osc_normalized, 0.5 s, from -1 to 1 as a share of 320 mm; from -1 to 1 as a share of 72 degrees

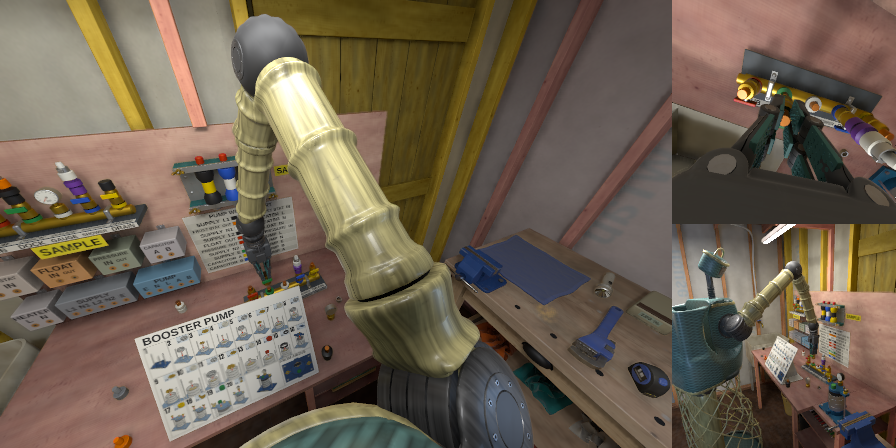R 704 -337 171, -1 0 -100, -34 -94 0, 11. Base. Head -49 35. Camera 109 -68 821, 53 -62 -58, -76 -65 0

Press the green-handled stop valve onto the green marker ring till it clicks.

[0.000, -0.001, -0.031, -0.001, 0.003, -0.008, 0.99, 0.000, 0.000, 0.000, 0.000, 0.000]
